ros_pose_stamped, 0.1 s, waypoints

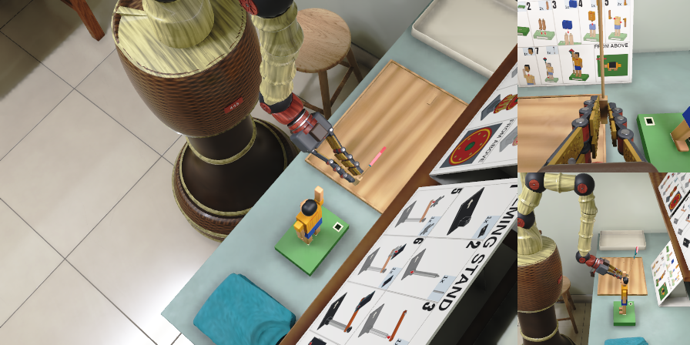R 555 121 140, 81 20 -55, 24 -97 -1, 13. Base. Camera 1010 -303 1541, -39 16 -91, 59 80 -12
pose: {position: {x: 0.5548, y: 0.1210, z: 0.1397}, orientation: {x: -0.875, y: -0.104, z: -0.469, w: 0.060}}
gripper: {position: 0.0127}
base: {forward: 0.0000, left: 0.0000, turn_left: 0.000}

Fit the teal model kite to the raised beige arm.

pose: {position: {x: 0.5846, y: 0.0515, z: 0.1369}, orientation: {x: -0.824, y: -0.095, z: -0.555, w: 0.062}}
gripper: {position: 0.0078}
base: {forward: 0.0005, left: 0.0002, turn_left: 0.000}
